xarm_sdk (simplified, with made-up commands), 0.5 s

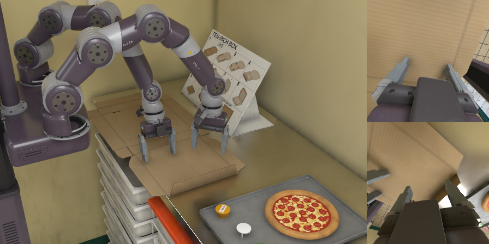R 486 -265 973, -3 0 -100, 71 -70 -2, 86. L 364 -137 907, 0 -20 -98, -100 -1 0, 94. Base. Camera -162 -1365 1788, 39 78 -49, 89 -45 0
right.set_servo_cartesian([485.6, -264.8, 973.2, -178.6, 1.3, 45.6])
right.set_gripper_position(778)
left.set_servo_cartesian([364.1, -137.4, 907.1, -180.0, -11.3, -89.5])
left.set_gripper_position(847)
base.move(0.0, 0.0, 0.0)

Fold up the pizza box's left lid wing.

right.set_servo_cartesian([520.5, -236.8, 973.2, -177.7, 0.6, 65.6])
right.set_gripper_position(832)
left.set_servo_cartesian([362.6, -139.1, 898.5, -180.4, -11.6, -89.8])
left.set_gripper_position(850)
